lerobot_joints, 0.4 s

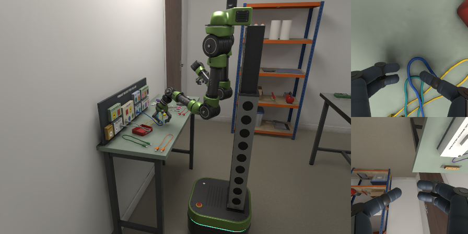R joints 36 -12 137 -60 -115 -65, 253 -520 1052, 13 -59 -80, 98 20 1, 27, tips 0 -22 129, 12 21 131, -12 21 130. L joints -32 -2 104 -29 -74 -131, 464 39 880, 1 -1 -100, 96 27 0, 34, tips 0 26 130, 12 -25 131, -12 -25 130. Torso joints 703. Base. Camera -30 1507 1544, 24 -90 -37, -97 -26 0
{"right_j1.pos": 35.7, "right_j2.pos": -12.4, "right_j3.pos": 136.7, "right_j4.pos": -59.5, "right_j5.pos": -114.8, "right_j6.pos": -65.0, "right_grip.pos": 21, "right_thumb_x.pos": 0.0, "right_thumb_y.pos": -22.4, "right_thumb_z.pos": 129.4, "right_index_x.pos": 11.5, "right_index_y.pos": 21.4, "right_index_z.pos": 130.5, "right_middle_x.pos": -11.5, "right_middle_y.pos": 21.1, "right_middle_z.pos": 130.5, "left_j1.pos": -32.2, "left_j2.pos": -1.6, "left_j3.pos": 103.8, "left_j4.pos": -29.3, "left_j5.pos": -74.3, "left_j6.pos": -130.7, "left_grip.pos": 27, "left_thumb_x.pos": 0.0, "left_thumb_y.pos": 26.4, "left_thumb_z.pos": 129.5, "left_index_x.pos": 11.5, "left_index_y.pos": -25.1, "left_index_z.pos": 130.8, "left_middle_x.pos": -11.5, "left_middle_y.pos": -25.2, "left_middle_z.pos": 130.4, "t1.pos": 702.5, "forward.pos": 0.0, "left.pos": 0.0, "turn_left.pos": 0.0}

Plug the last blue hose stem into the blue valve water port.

{"right_j1.pos": 35.7, "right_j2.pos": -12.4, "right_j3.pos": 136.7, "right_j4.pos": -59.5, "right_j5.pos": -114.8, "right_j6.pos": -65.0, "right_grip.pos": 21, "right_thumb_x.pos": 0.0, "right_thumb_y.pos": -23.2, "right_thumb_z.pos": 129.5, "right_index_x.pos": 11.5, "right_index_y.pos": 21.7, "right_index_z.pos": 130.3, "right_middle_x.pos": -11.5, "right_middle_y.pos": 21.8, "right_middle_z.pos": 130.2, "left_j1.pos": -32.1, "left_j2.pos": -1.1, "left_j3.pos": 107.3, "left_j4.pos": -28.8, "left_j5.pos": -77.8, "left_j6.pos": -132.8, "left_grip.pos": 27, "left_thumb_x.pos": 0.0, "left_thumb_y.pos": 26.5, "left_thumb_z.pos": 129.5, "left_index_x.pos": 11.5, "left_index_y.pos": -25.2, "left_index_z.pos": 130.7, "left_middle_x.pos": -11.5, "left_middle_y.pos": -25.9, "left_middle_z.pos": 131.0, "t1.pos": 702.5, "forward.pos": 0.0, "left.pos": -0.1, "turn_left.pos": 0.0}
